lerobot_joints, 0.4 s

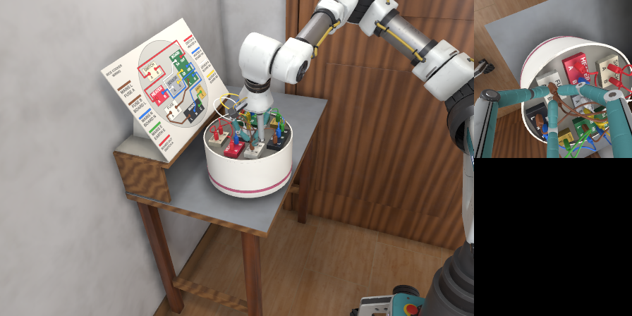R joints 134 27 -105 110 104 -93 133, 611 -93 954, 17 -25 -95, 55 -78 30, 15, tips 0 -13 199, 13 7 198, -12 7 198. Torso joints 197. Base. Camera 339 714 1553, 29 -73 -61, -94 -32 -7
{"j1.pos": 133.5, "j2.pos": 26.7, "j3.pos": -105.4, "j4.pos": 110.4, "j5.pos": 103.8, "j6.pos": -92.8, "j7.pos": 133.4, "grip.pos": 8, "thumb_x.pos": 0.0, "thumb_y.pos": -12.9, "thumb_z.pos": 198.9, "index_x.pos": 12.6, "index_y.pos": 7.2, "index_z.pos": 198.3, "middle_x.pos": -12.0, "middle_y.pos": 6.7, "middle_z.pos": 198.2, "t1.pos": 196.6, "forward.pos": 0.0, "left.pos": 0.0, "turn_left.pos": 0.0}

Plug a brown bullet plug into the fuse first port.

{"j1.pos": 132.8, "j2.pos": 28.7, "j3.pos": -104.6, "j4.pos": 108.3, "j5.pos": 106.5, "j6.pos": -91.3, "j7.pos": 130.0, "grip.pos": 2, "thumb_x.pos": 0.0, "thumb_y.pos": -7.0, "thumb_z.pos": 199.8, "index_x.pos": 7.2, "index_y.pos": 3.9, "index_z.pos": 199.8, "middle_x.pos": -6.9, "middle_y.pos": 4.4, "middle_z.pos": 199.7, "t1.pos": 195.8, "forward.pos": 0.0, "left.pos": 0.0, "turn_left.pos": 0.0}
